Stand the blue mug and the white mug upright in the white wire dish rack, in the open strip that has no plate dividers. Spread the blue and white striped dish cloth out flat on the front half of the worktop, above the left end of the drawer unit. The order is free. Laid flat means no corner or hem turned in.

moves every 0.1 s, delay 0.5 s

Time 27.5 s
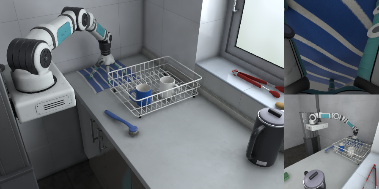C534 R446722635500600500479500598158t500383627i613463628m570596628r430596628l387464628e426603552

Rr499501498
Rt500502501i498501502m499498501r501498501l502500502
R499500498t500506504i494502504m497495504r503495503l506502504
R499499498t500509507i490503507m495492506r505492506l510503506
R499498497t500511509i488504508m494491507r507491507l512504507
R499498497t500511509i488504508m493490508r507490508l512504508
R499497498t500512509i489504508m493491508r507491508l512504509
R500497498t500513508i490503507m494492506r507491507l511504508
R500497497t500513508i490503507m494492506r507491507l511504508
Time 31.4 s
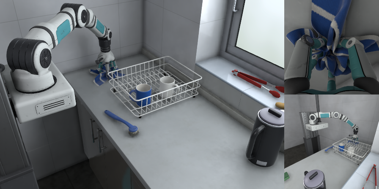C534 R446717636500600500479500598037t500470647i524492646m515520646r486520647l476492647e426599552

Rt500506497i488506493m492489492r509489492l513506492
R499498498t500505498i490505495m493490494r508491494l511505494
R499491498t500503499i492504496m495493496r506493495l509504495
R500481499t500501500i495503498m496495497r505495497l506504497
R500468499t500500501i497503498m497497498r503497498l504503498
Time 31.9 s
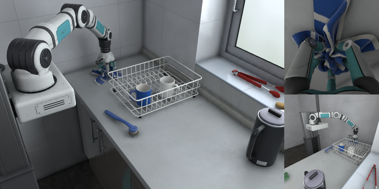C534 R446718635500600500479500598014t500481643i513494642m508511643r492510643l487494643e426600552

R500458498t500499500i498502499m498498499r502498499l502502499
R500451498t500499501i499502500m499499500r501499500l501502500
R500447499t500498500i500501500r501500500l501502500
R499445499t500498501i500501501m500500501r501500500l500501500
R499445499i500501501
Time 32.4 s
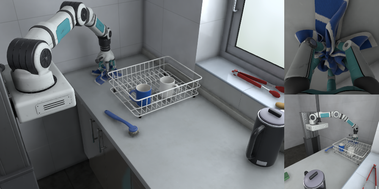C534 R446714635500600500479500598016t500480644i514494644m508511644r492510644l486494644e426596551

R500446498i500501500l500501500
R502447494i500501500r500500501
R509452485m500500499
R516459475m500500499
R523474464m501500500
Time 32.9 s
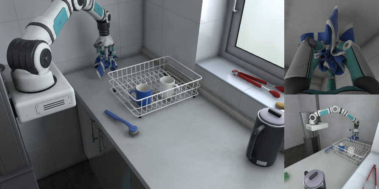C534 R446689635500600500479500598020t500476645i515494645m509512645r491512645l484494645e425577547

R527487457500499500500
R529496455
R529498455m500499500
R528499454
R528499454r500500499
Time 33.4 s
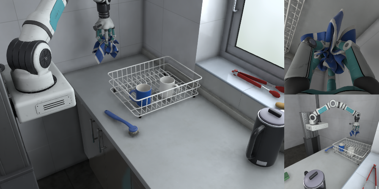C534 R450662630500600500479500598022t500476646i517494646m510513646r490513647l484495646e425560538

R529499454
R529499454
R529499454
R529499454
R529499455
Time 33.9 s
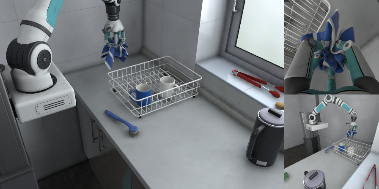C534 R465659606500600501478499597022t500476646i517494646m510514646r490513647l484495646e430545524

R529498455
R529499454
R529499454
R529499454
R529499455
